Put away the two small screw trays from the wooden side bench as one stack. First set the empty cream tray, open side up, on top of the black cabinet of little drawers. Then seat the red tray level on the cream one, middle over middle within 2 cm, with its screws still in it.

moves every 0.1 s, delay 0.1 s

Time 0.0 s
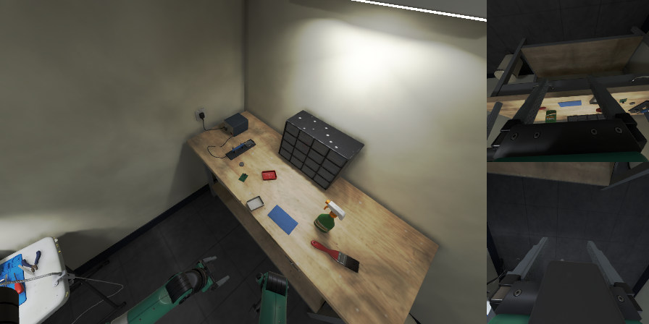C551 R525712257500600500564500423080e512608216 L479711277537588531436500577080e414630223

hold
B502503496
B508510487
B517521473
B526531460
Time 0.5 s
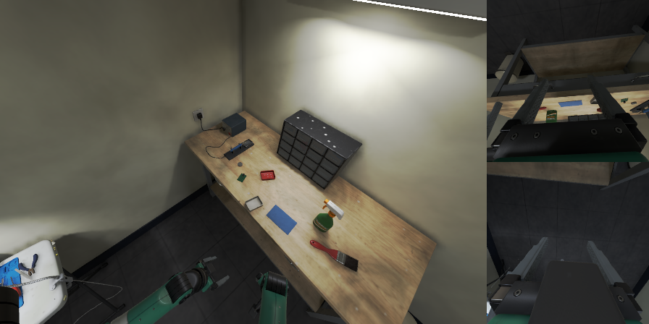C552 R525712258500600500563500422080e512608216 L480711277537588530437500578080e414630223

B534540448
B540546439
B544550433
B546552431
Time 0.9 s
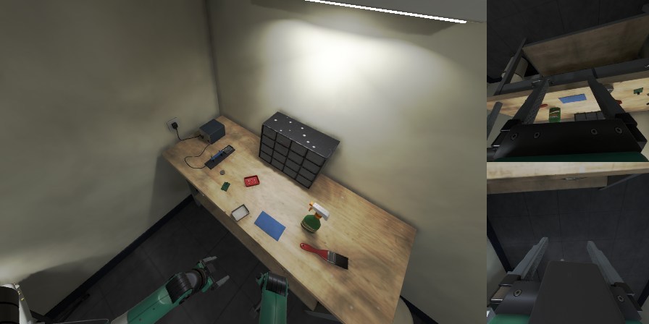C552 R526711257500600500562500422080e513607213 L481710277538588530438500578080e414629220

B545551432
B543548435
B538543441
B532537451
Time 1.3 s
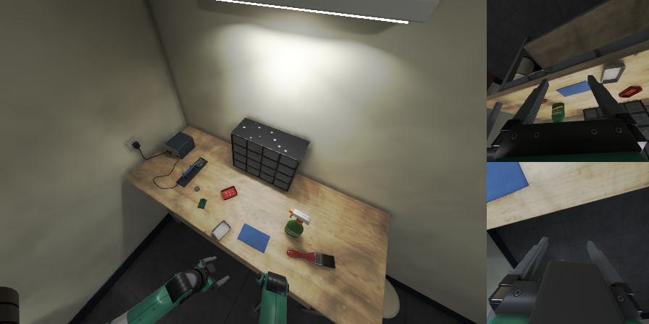C551 R521713258500600500561500421080e507609215 L476712279538588530438500579080e409631223

B524528463
B515518477
B506507490
hold
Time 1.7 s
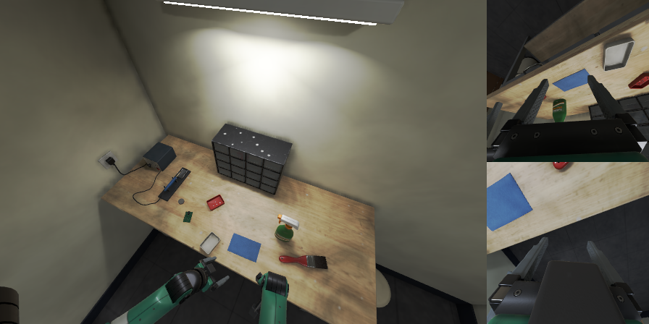C551 R525717259500600500564500423080e512613217 L479717278537588531436500577080e414636224

hold
hold
hold
hold
L499501502504504502500
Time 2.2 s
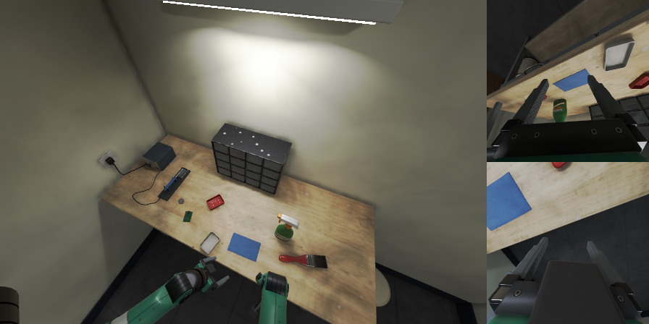C551 R525717259500600500564500423080e512613217 L479717278537588531436500577080e414636224

L497502505508509504500
L495504510514516508500
L493505513518521511500
L492506516521524514500
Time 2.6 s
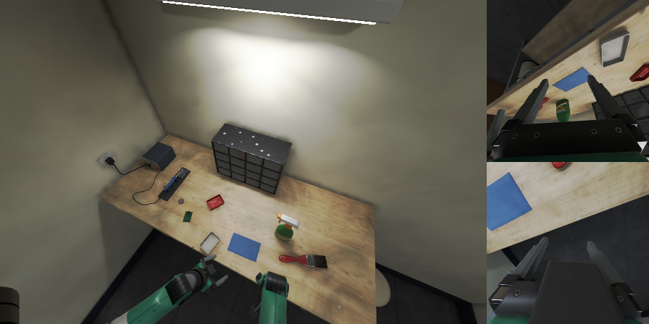C551 R525717259500600500564500423080e512613217 L478718280536587535445489583080e414635224

L491507516522526515500
L491506517523526516500
L491506516523526516500
L491506516523526517500
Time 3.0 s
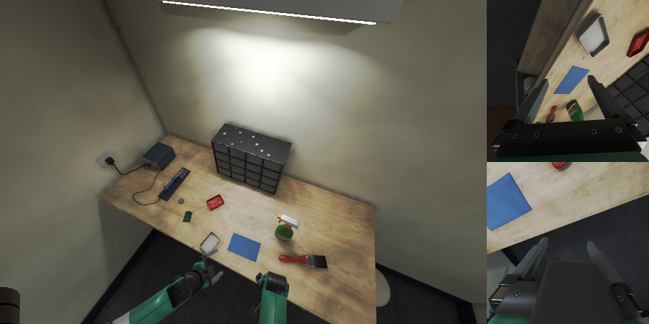C551 R525717259500600500564500423080e512613217 L475720285534582546475461589080e414636225

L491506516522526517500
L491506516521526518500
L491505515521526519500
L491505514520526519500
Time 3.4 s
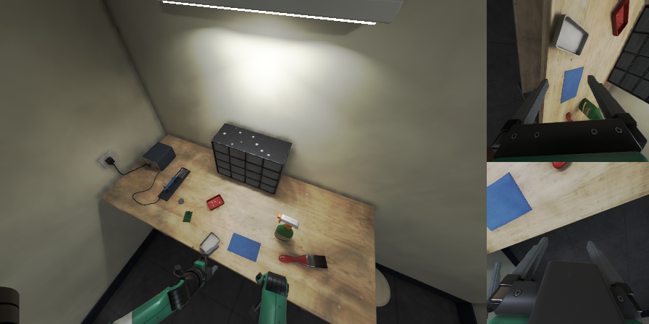C551 R525718259500600500564500423080e512613217 L472722290533576556510438578080e415636225

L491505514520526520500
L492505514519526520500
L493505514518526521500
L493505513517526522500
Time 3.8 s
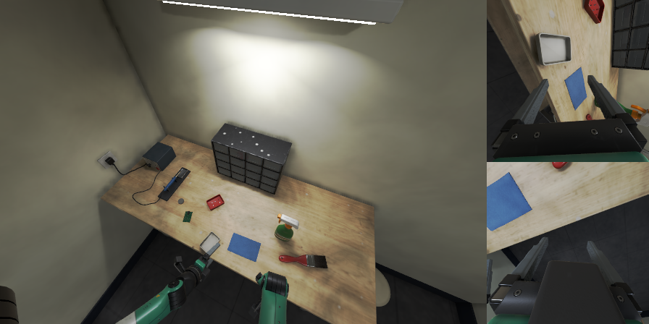C551 R525717259500600500564500423080e512613217 L470723295535570562545429555080e418637225

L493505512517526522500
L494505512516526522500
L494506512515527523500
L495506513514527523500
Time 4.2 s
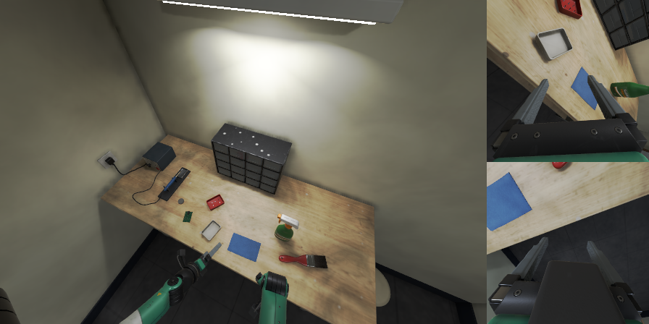C551 R525718259500600500564500423080e512613217 L468725299537567564574437524080e422637225

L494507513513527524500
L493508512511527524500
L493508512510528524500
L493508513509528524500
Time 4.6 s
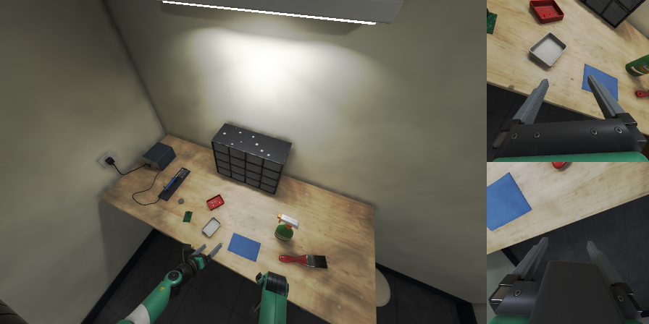C551 R525718259500600500564500423080e512613217 L466727303538567563590458490080e427638227

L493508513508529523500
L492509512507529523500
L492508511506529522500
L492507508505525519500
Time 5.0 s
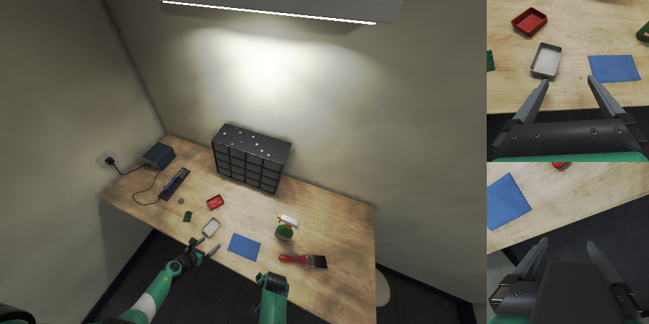C551 R525718259500600500564500423080e512613217 L464730307540572557589484457080e430639232

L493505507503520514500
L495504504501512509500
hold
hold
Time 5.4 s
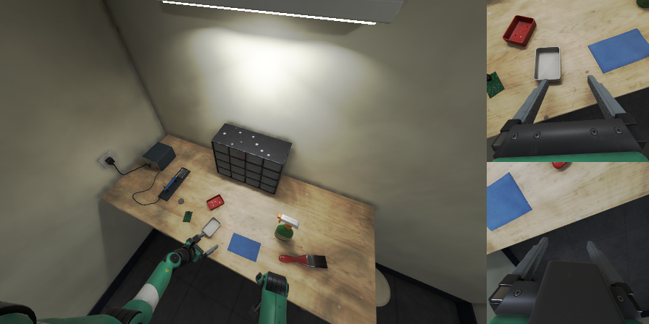C551 R525718259500600500564500423080e512613217 L461731309540576551579500438080e432639236

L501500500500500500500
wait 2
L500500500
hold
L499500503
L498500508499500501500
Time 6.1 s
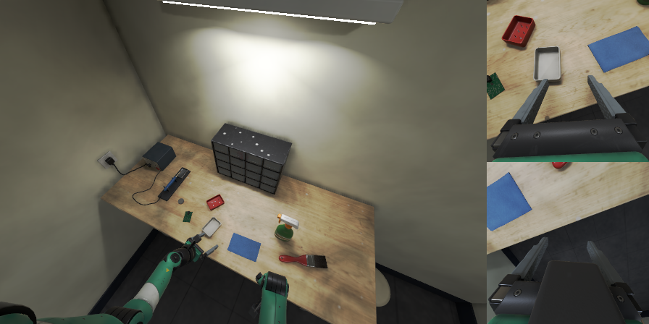C551 R525717259500600500564500423080e512613217 L462732309540577550579500438080e432639237

L497500519496501503500
L494500532493501505500
L492500540492501506500
L491500538492501506500
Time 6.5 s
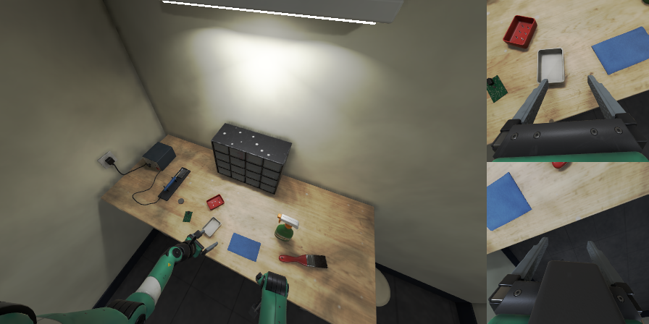C551 R525718258500600500564500423080e512613217 L461732314538579548578500437080e432639242

L493500528494501505500
hold
hold
hold
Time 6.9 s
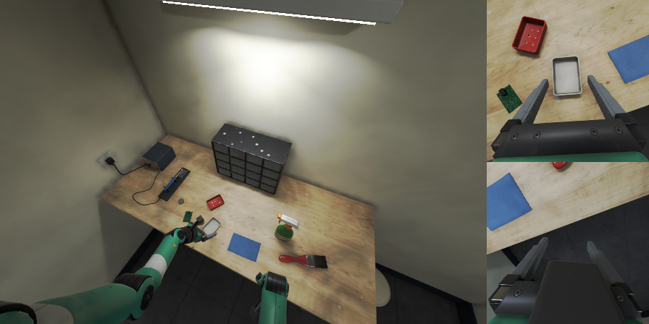C551 R525718259500600500564500423080e512613217 L459732324534584541577499437080e433638254

hold
hold
L500502500
L500504500500500501500
L500506501
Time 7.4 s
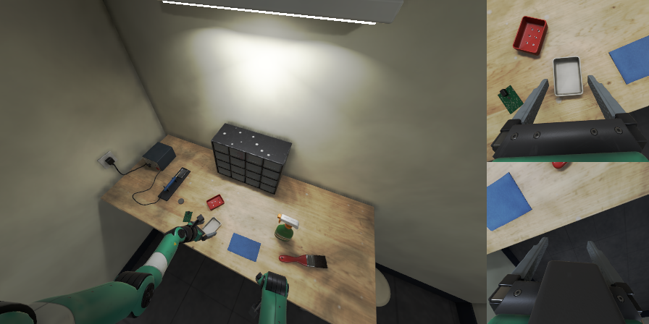C551 R525717259500600500564500423080e512613217 L458732324534585541577500437080e433638255

L500507501499500501500
L499508501499500501500
L499508500
L499508500499500501500
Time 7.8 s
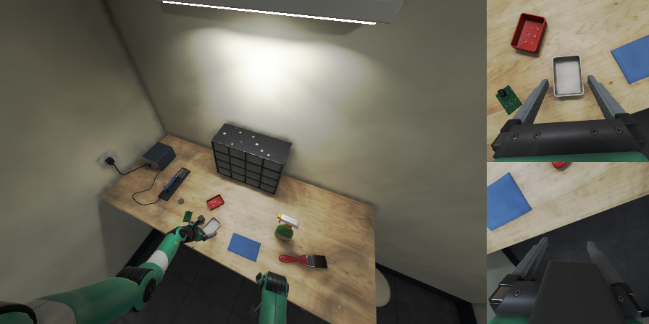C551 R525717259500600500564500423080e512613217 L458734325533585540577500437080e434637258

L500508500499500501500
L500508500
L500508501499500501500
L499506501499500501500
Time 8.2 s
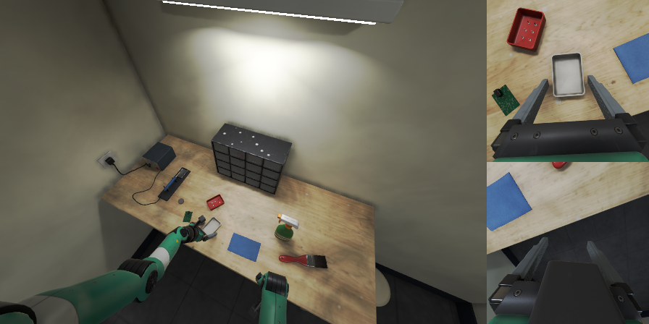C551 R525717259500600500564500423080e512613217 L458736325532586540577500437080e434636262

L499504501
hold
L500501499
hold
